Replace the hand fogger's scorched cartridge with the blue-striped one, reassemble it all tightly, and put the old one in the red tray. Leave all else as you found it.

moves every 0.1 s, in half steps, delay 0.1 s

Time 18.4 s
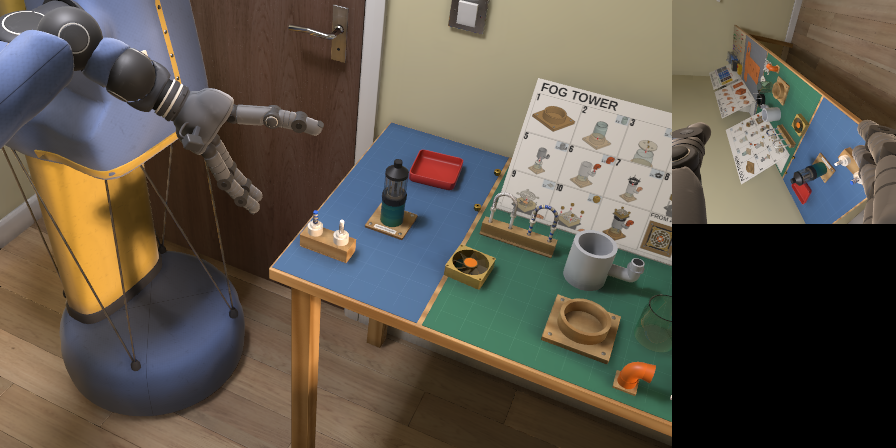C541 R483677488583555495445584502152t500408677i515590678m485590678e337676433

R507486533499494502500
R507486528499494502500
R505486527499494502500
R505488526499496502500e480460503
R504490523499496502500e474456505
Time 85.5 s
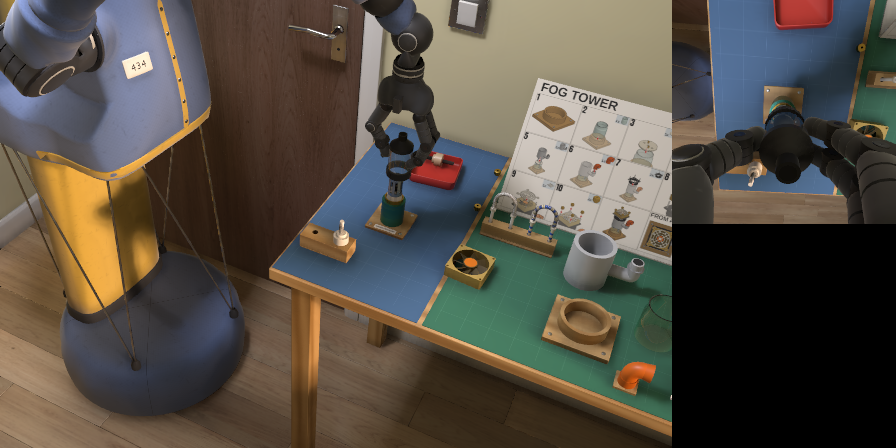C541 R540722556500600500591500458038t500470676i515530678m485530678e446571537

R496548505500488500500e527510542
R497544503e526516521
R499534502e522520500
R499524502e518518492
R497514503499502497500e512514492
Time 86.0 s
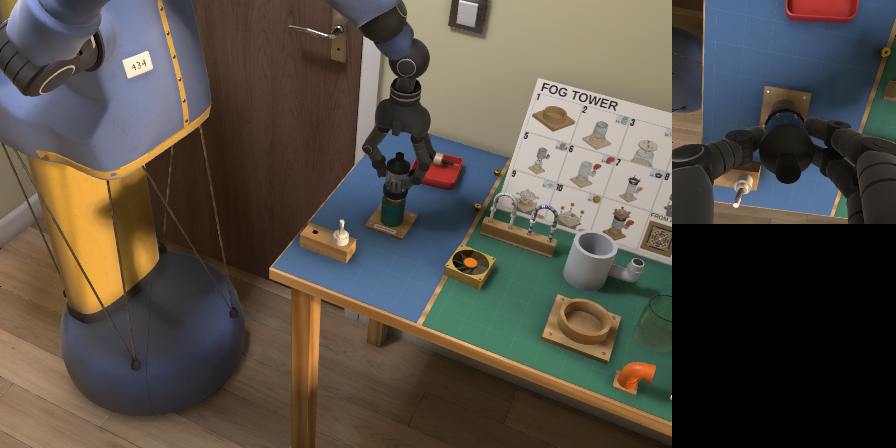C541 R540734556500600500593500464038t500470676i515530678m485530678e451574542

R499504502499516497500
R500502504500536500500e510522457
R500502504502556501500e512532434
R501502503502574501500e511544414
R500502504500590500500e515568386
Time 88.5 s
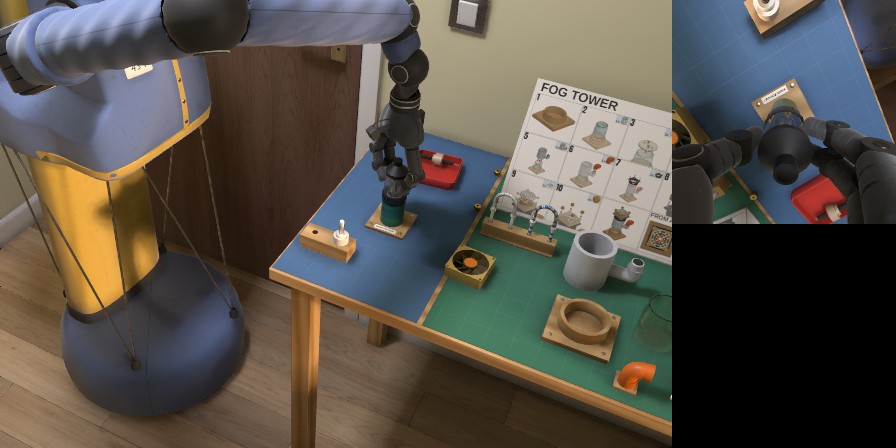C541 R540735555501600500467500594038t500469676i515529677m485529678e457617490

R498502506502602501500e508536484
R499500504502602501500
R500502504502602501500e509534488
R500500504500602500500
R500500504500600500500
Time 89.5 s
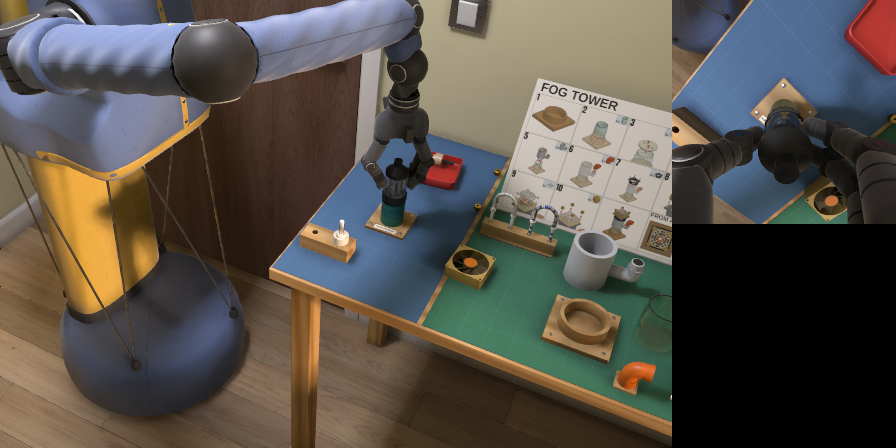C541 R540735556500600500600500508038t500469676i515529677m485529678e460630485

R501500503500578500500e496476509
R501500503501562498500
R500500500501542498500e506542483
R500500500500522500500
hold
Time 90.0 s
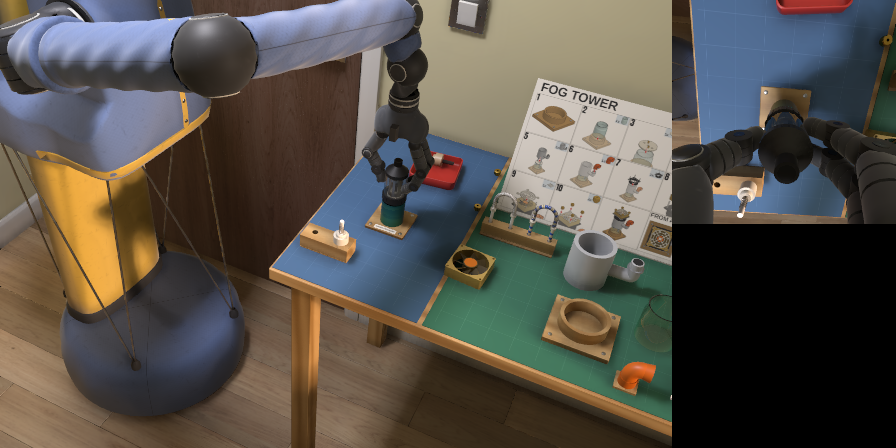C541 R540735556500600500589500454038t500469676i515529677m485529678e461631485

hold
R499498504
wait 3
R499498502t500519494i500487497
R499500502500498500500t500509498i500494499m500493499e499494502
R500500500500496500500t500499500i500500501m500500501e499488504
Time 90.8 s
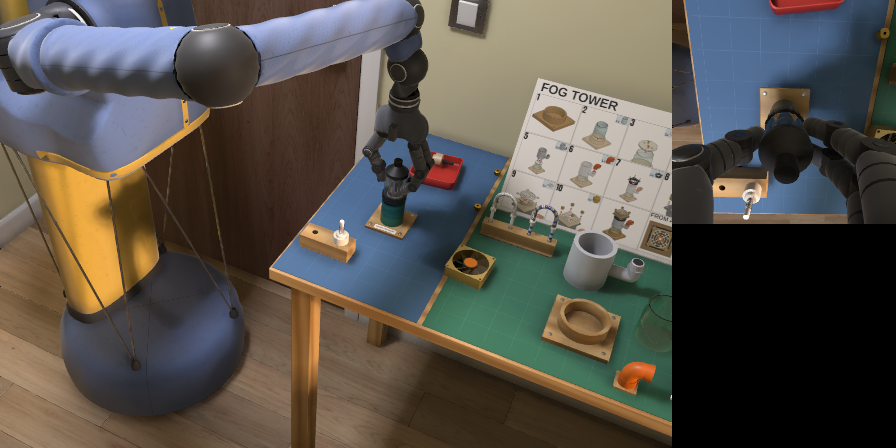C541 R540735556500600500588500452038t500469676i515529678m485529678e461630485

R500500500500494500500t500498500i500501500m500502500e499492504
R500502500500492500500t500497500i500503500m500503500
R499500502500480500500t500497499i500504499m500504499
R499498502500462500500t500496500i500505500m500505500
R499496504498444499500
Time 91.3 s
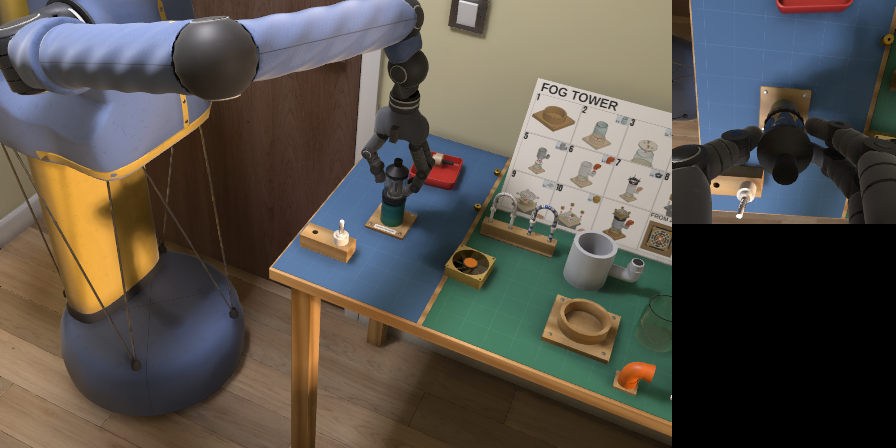C541 R540736556500600500593500464046t500464676i515533678m485533678e460628486

R499496504498428499500e497480507
R500496504500414500500
R499498502500404500500i500501500m500501500e495476509
R499498502500400500500
R499498502498400499500e496474511
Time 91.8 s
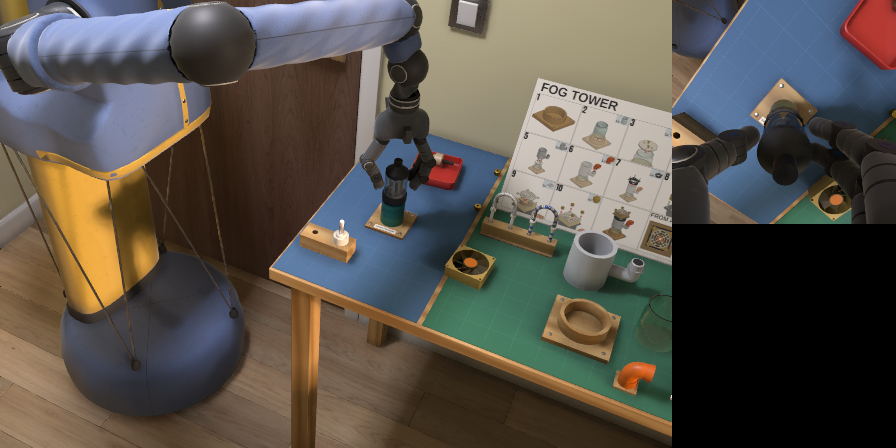C541 R540736556500600500593500538051t500462677i515536678m485536678e459622488

R501496503499400497500
R500496504500400500500e495474513
R499498504500402500500
R499498502498402499500e496470518
R499498502498400499500
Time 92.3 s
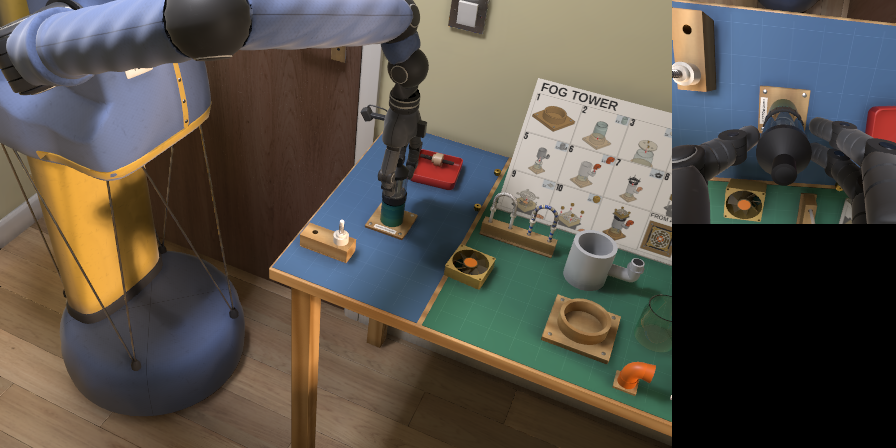C541 R540736556500600501525499597052t500462677i515536678m485536678e457614492

R499496502498400499500
R499498502500400500500e497472520
R500496504500400500500
R499496504498400499500
R499496502498400499500e495470524
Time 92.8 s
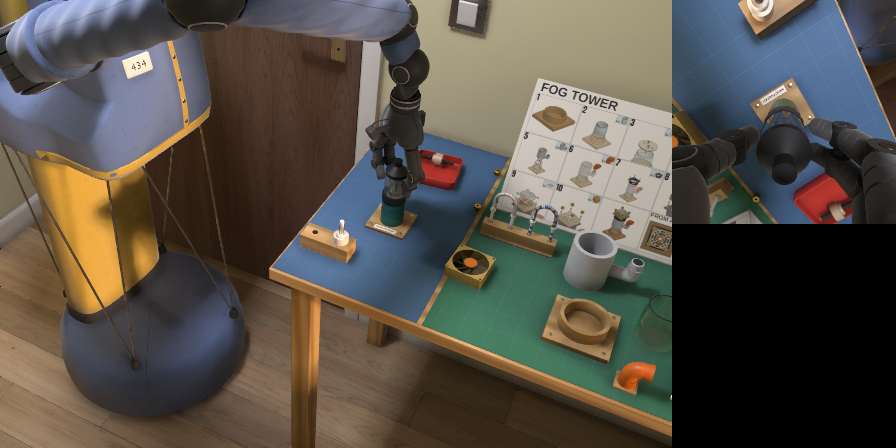C541 R540736556500600500437499578052t500462677i515536678m485536678e456605498

R499498502500400500500e496468528
R499498504500400500500
R499498504500400500500e497470531
R499496502499398497500
R499496502499396497500
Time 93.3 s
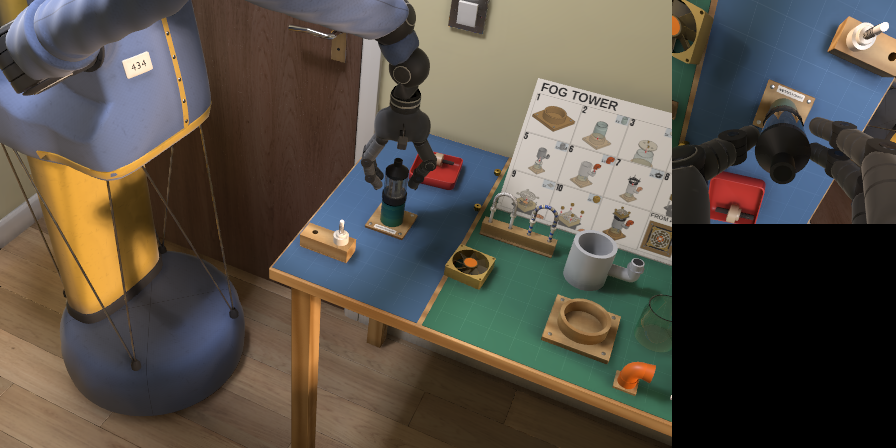C541 R540736556499600500400499496052t500462677i515536678m485536678e455595507

R499496502500396500500e497468537
R499498502500396500500
R501496503498396499500
R499496502498396499500e498472544
R499498504500396500500
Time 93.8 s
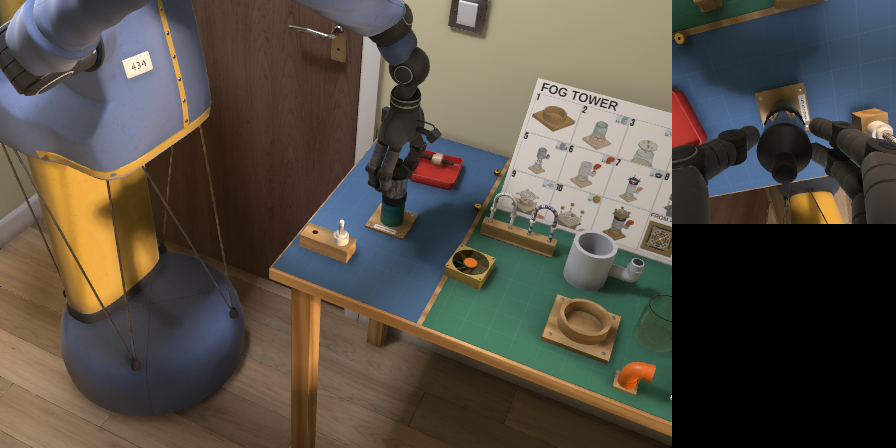C541 R540736556499600499448499415052t500462677i515536678m485536678e453586519

R499498504500396500500
R499498502500394500500e499474549
R499496502501394498500
R499496504499396497500
R499496502498400499500e502486535
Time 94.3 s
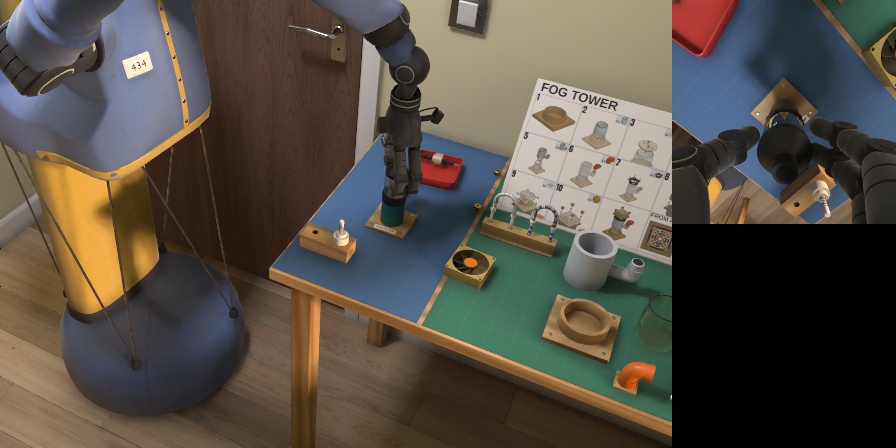C541 R540736556500600500542500409052t500462677i515536678m485536678e452579532

R501498503500408500500e504504500
R501498503500422500500e504508491
R500498500500440500500e502494522
R498496506498458499500e502480563
R497496507498480499500e503486550
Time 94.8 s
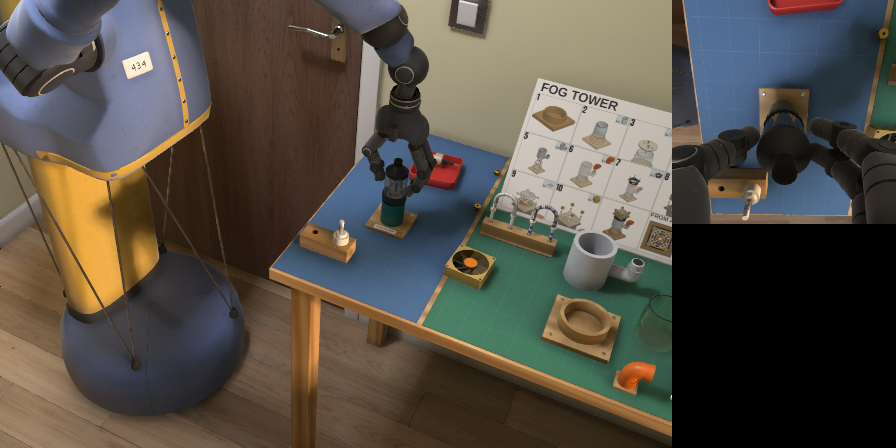C541 R540736555500600500591500459052t500462677i515536678m485536678e452576539

R498498506500494500500e504498518
hold
hold
hold
R499496504
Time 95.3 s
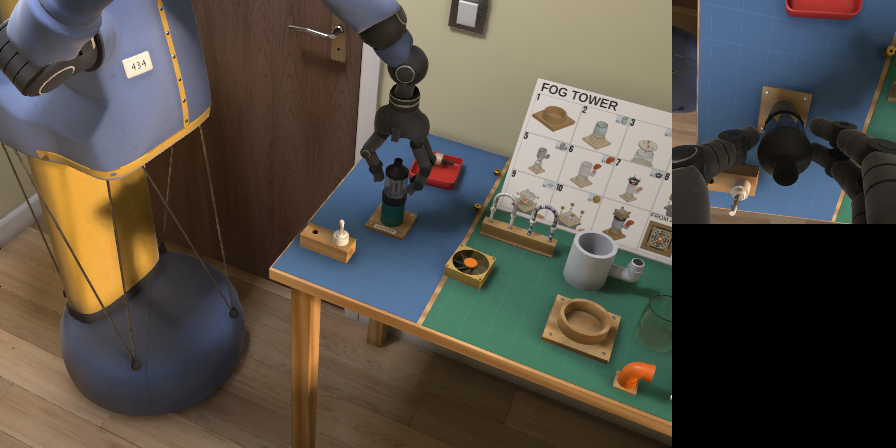C541 R540736556500600500593500465052t500462677i515536678m485536678e452575542

R497496503
R497496501
hold
hold
hold
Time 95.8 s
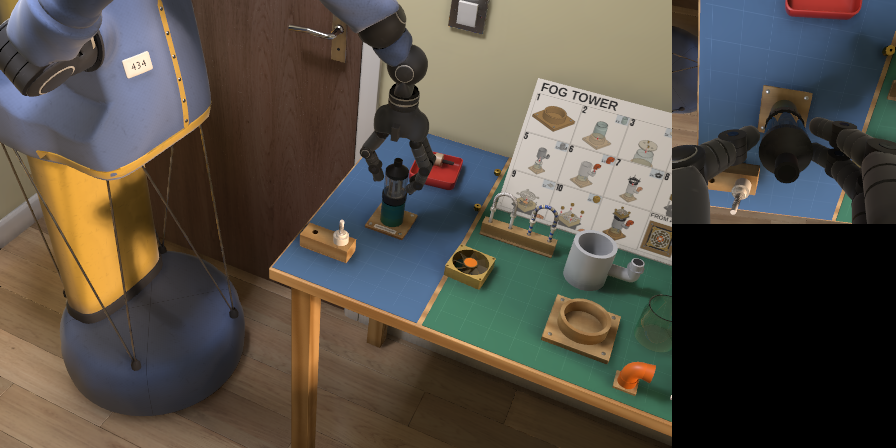C541 R540735556500600500593500464052t500462677i515536678m485536678e452575541

Rt500505500i500495500m500495500
hold
Rt500505500i500495500m500495500
Rt500505500i500495500m500495500
Rt500501500i500495500m500499500
Rt500499500i500495500
Rt500506499i500497499m500495499
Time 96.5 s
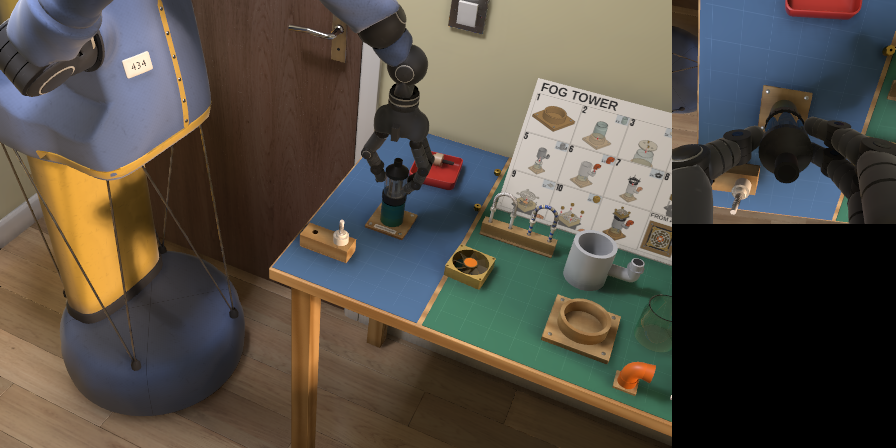C541 R540735556500600500593500464041t500467677i515530678m485531678e452575541

Rt500514496i500492497m500489497
Rt500521493i500487495m500484495
Rt500517495i500489497m500487497
R499498502500506500500t500513496i500491498m500489497
R499498502500520500500t500514496
R499498502500540500500i500490498e506522451
R499498502500560500500e507530430
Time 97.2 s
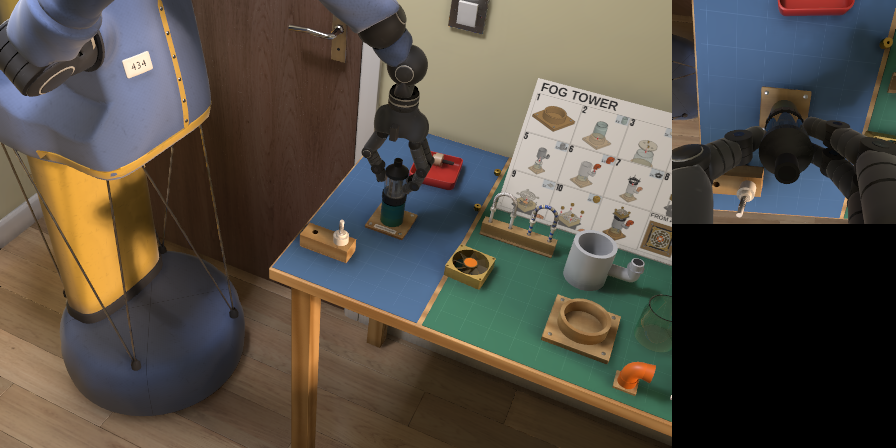C541 R540735556500600500587500451039t500469676i515529678m485531678e452576537

R500498500500576500500t500516495i500489497m500487497e509546407
R500498500500592500500t500518494i500487496m500485496e514568388
R498498499502602501500t500519494i500486496
R498498499502604501500m500485496
R497498501499604502500
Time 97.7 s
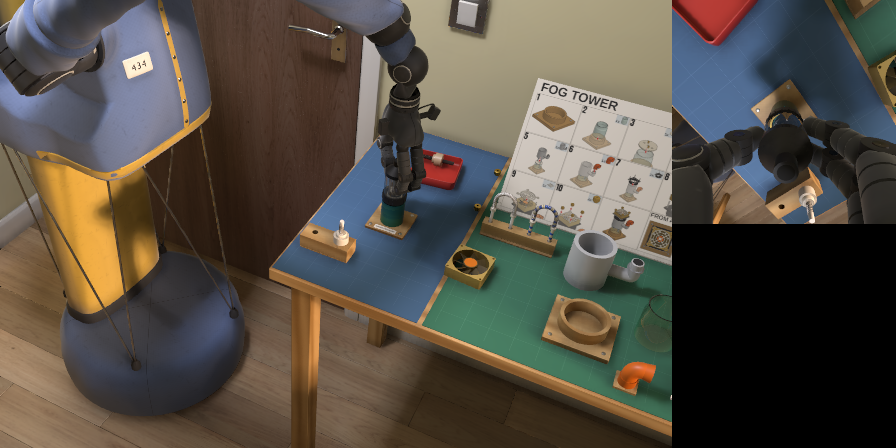C541 R540735556500600500521500402038t500468676i515528677m485530678e453589514

R497498503499606502500
R495498502500606500500
R495498502502602501500
R495498502502600501500e510538467
R495498502501600503500
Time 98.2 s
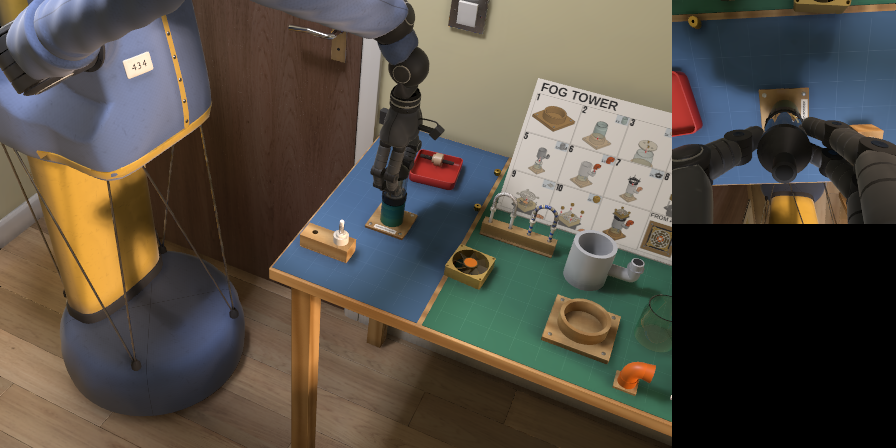C541 R540736555500600500431500427038t500468677i515528677m485529678e455599503

R494498504501600503500
R496498505500600500500e510538474
R496498505500600500500i500489497m500488496
R496500505500600500500e508536478
R496500505501600503500
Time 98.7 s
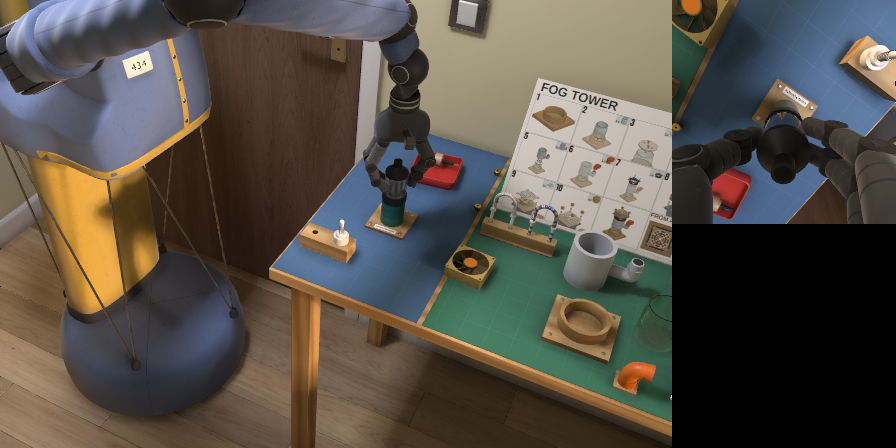C541 R540736555500600500401500513038t500468677i515527677m485529678e456608495

R496498505501596503500
R498498506502590501500e505518491
R498500506500590500500
R498498506500594500500e507522492
R498498506502598501500
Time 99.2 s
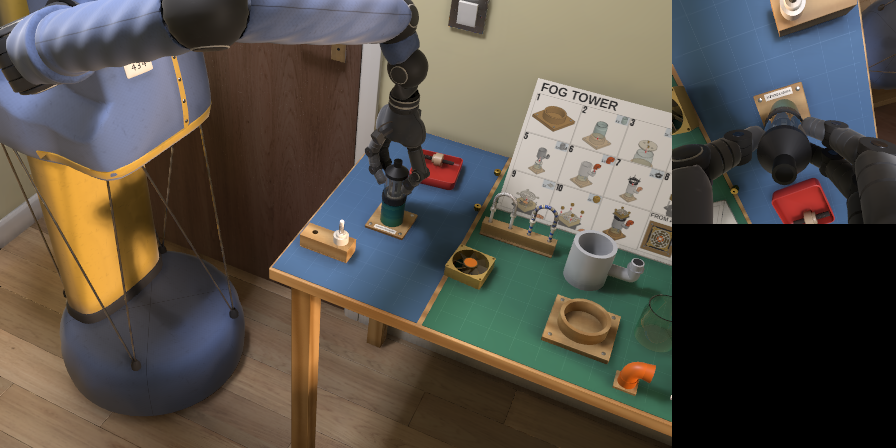C541 R540736555500600500447500584038t500468677i515528677m485529678e457614491

R498500506502600501500
R499500504502600501500e509534486
R499498504500600500500
R500498506500600500500
R500500504502600501500e508532490
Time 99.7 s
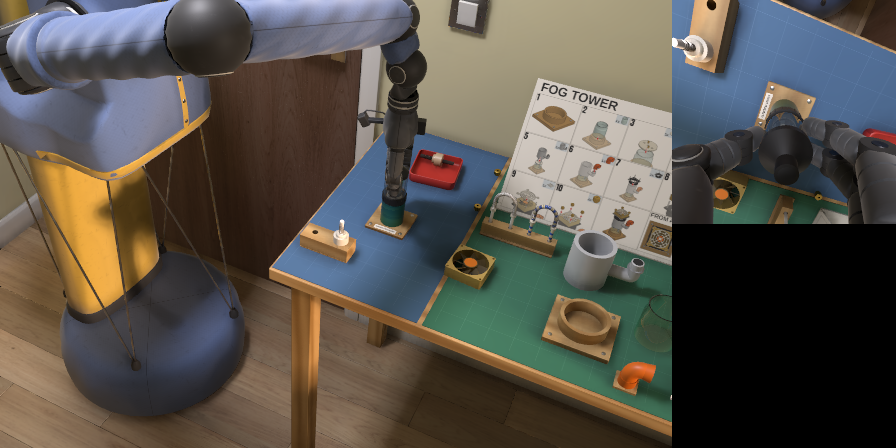C541 R539736556501600500536500593038t500469676i515529678m485530678e458623487

R500500504502600501500
R500498504500600500500
R501498503500598500500e507522494
R501498503500592500500e499482508
R499498502500582500500e497470514
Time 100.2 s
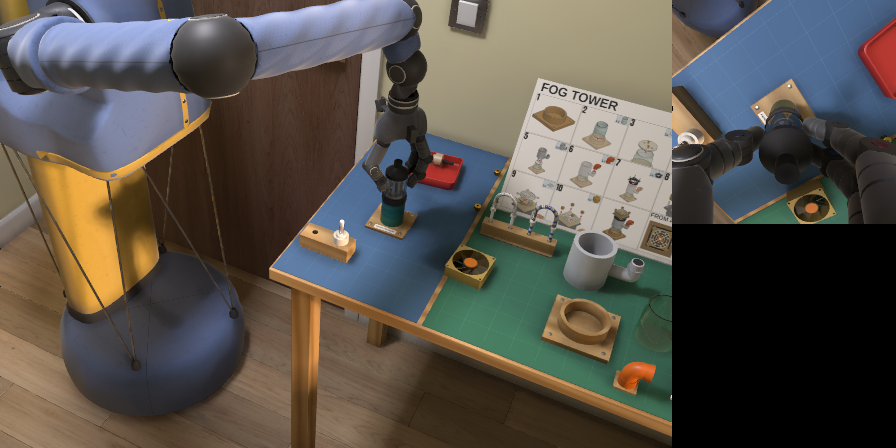C541 R540736556500600500596500529038t500469676i515529678m485530678e459626486

R499498502500560500500
R500498500500538500500
R500498500500528500500i500487496m500485496
R500498500500528500500e501506498
R500498500500528500500
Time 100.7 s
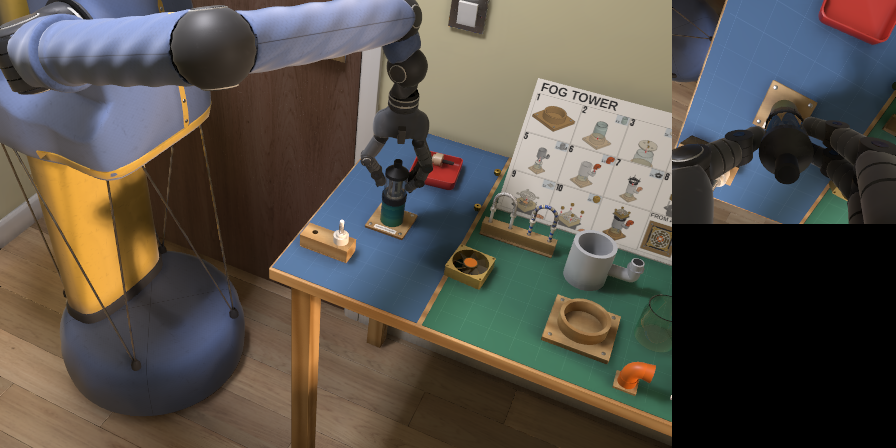C541 R540736556500600500599500490038t500469676i515529678m485530678e459626487

R500498500500526500500
R500498500500526500500
R498498499500526500500
R498498499498522499500
R498498499498514499500
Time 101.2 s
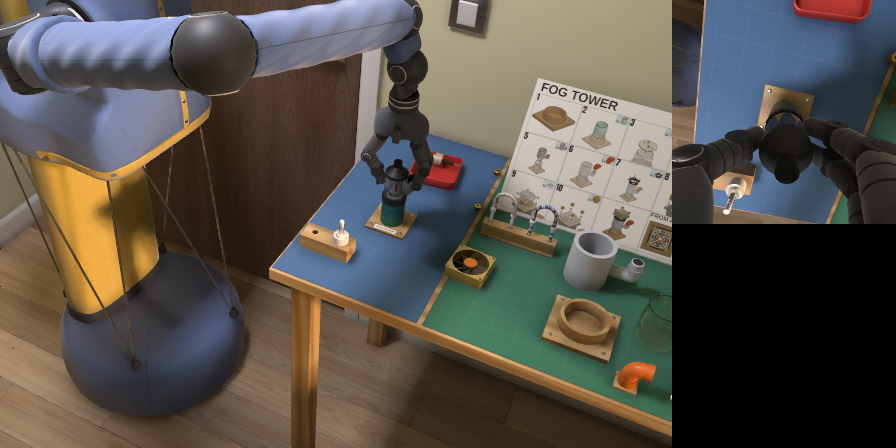C541 R540736556500600500595500468038t500469676i515529678m485530678e460628486

R498498499500512500500
R499498502500498500500
hold
hold
hold
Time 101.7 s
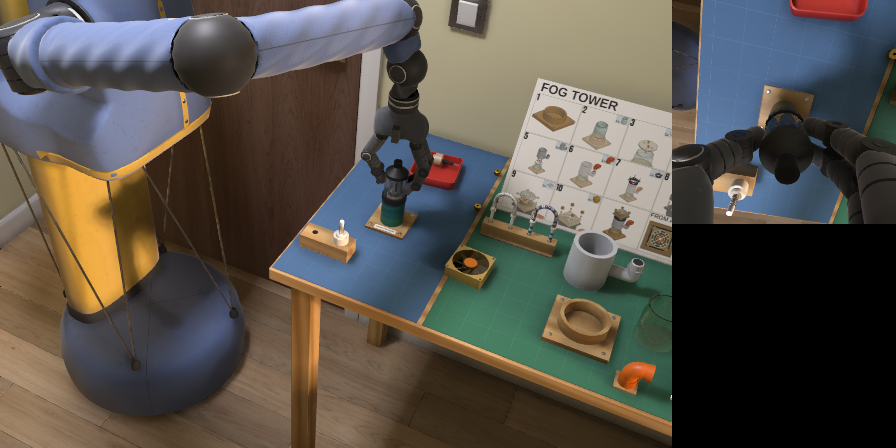C541 R540736556500600500595500468038t500469676i515529677m485530678e460628486

hold
R499496502t500511497i500493498m500492498e499492504
Rt500501500i500499500m500499500e497480507
R497494501t500499500i500501500m500501500e496476509
R499488502t500497500i500503500m500502500e495470513
R499466502t500497500i500503500m500503500e485444522
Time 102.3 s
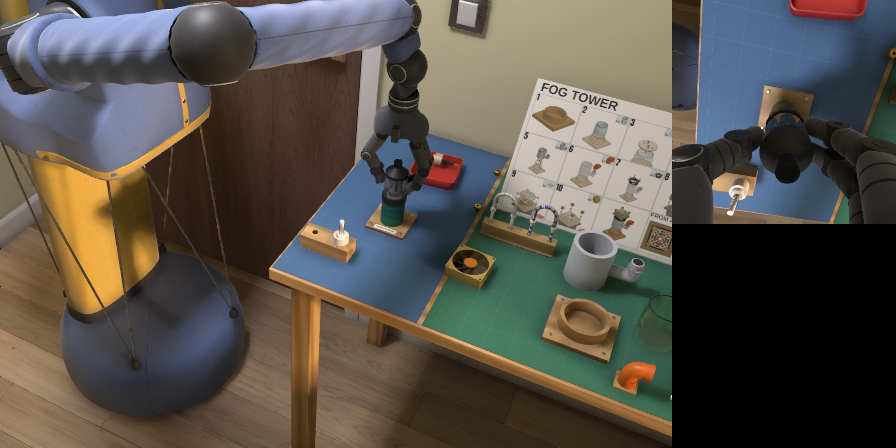C541 R540735556500600500594500467042t500467677i515531678m485533678e459622488

R499438502t500493500i500507500m500507500e478430524
R499410504499498497500t500485500i500516500m500515500e470434517
R499400504498496493500t500484500i500517500m500516500e466444506
R497418503496494482500t500488500e459454491
R495444502492490471500
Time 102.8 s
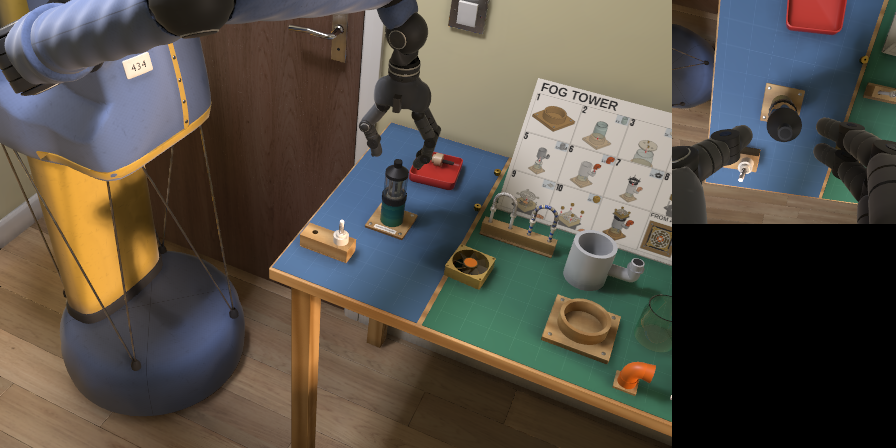C541 R540715556507600498595493469075t500450677i515548678m485549678e450605491

R494460504491488467500m500502500
R496466505492488465500
R495468502492490465500e460504459
R494468504492490465500
R494468504492488465500
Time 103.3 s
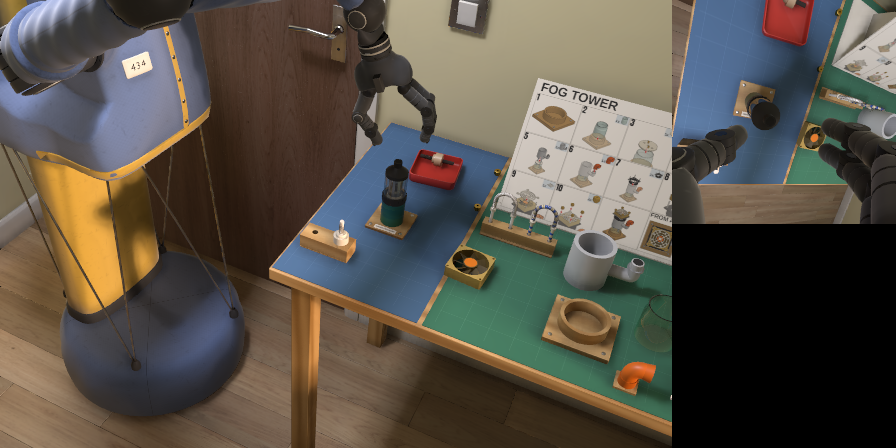C541 R539706556539592493590461481079t500449677i515550678m485550678e438602483

R496466505492488465500
R496468505492488465500
R495470502492490465500
R495470502493490467500
R495472502492490469500e469508469
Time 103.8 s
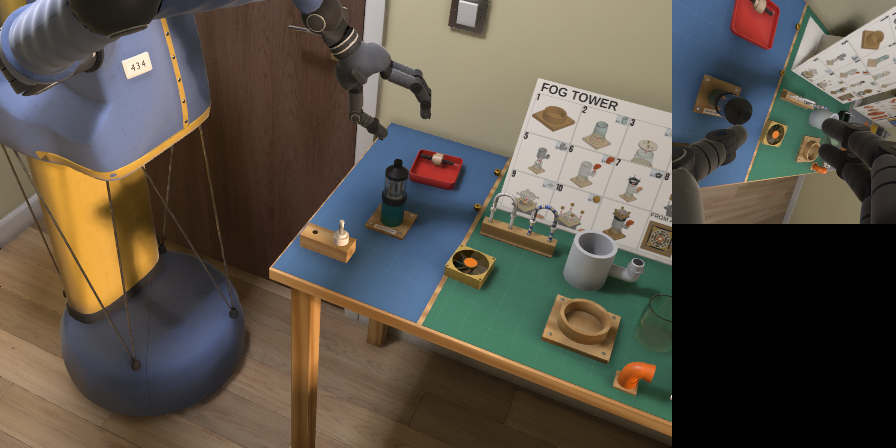C541 R539697556566575492574433494079t500448677i515550678m485550678e429601476

R497478503493490474500e475508476
R497484503496494482500
R499490504497498490500
hold
hold
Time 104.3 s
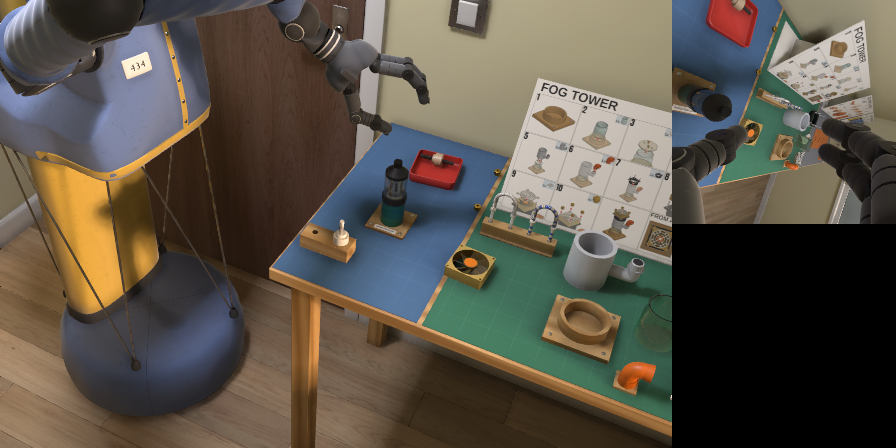C541 R539694556576564492564423500079t500448677i515550678m485550678e426601473

hold
hold
hold
hold
hold
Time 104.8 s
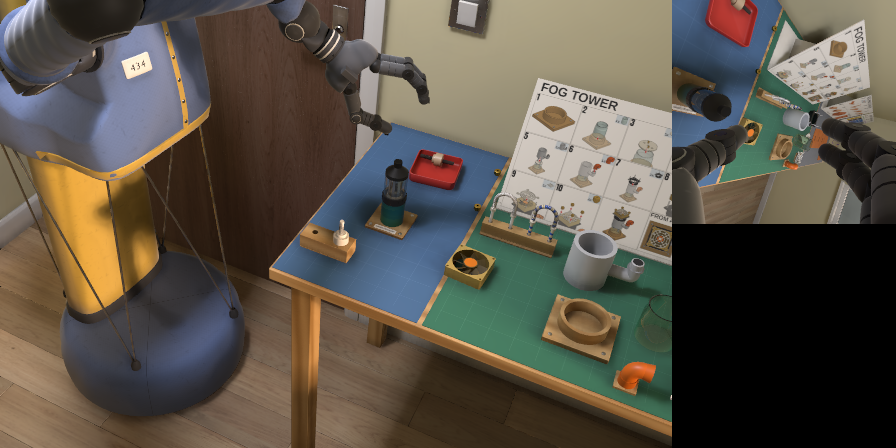C541 R539694556576564492564423500079t500448677i515550678m485550678e426601473

hold
hold
hold
hold
hold
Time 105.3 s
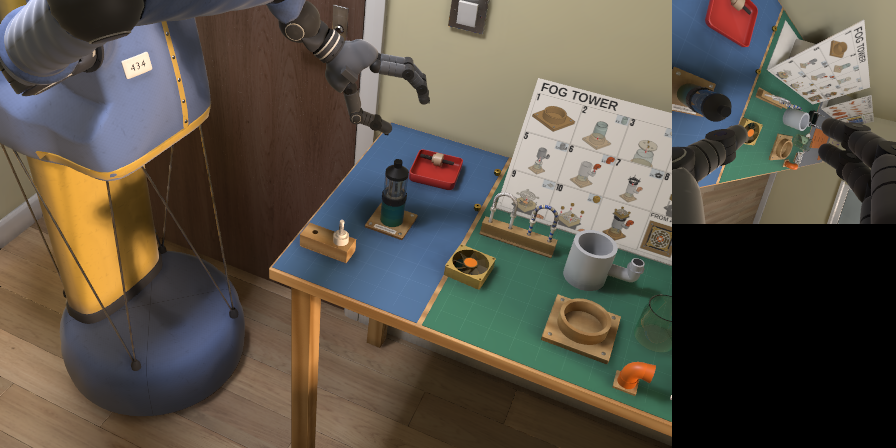C541 R539694556576564492564423500079t500448677i515550678m485550678e426601473

done
